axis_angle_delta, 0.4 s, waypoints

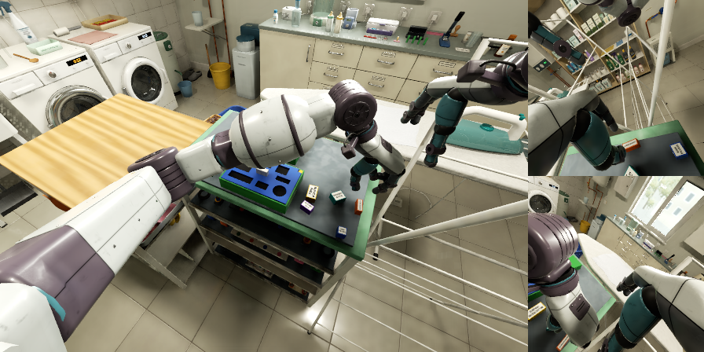R 606 -283 276, 0 0 -100, 100 0 0, 119, tips 21 -14 152, 30 130 154, 6 130 155. L 574 -222 118, 0 1 -100, 3 100 1, 18, tips 22 -31 152, 23 -84 154, 9 -55 92. Camera 194 10 575, 64 9 -77, 14 -99 0

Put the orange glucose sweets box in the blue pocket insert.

right position: 0.0 0.1 0.0; rotation: 0.72 -0.70 -0.01 0.1
left position: -0.2 -0.9 -1.9; rotation: -0.74 0.16 -0.65 0.4; gripper: 2.0; thumb: 0.0 0.1 0.1; index: 0.0 -0.3 0.0; middle: 0.0 0.0 0.1
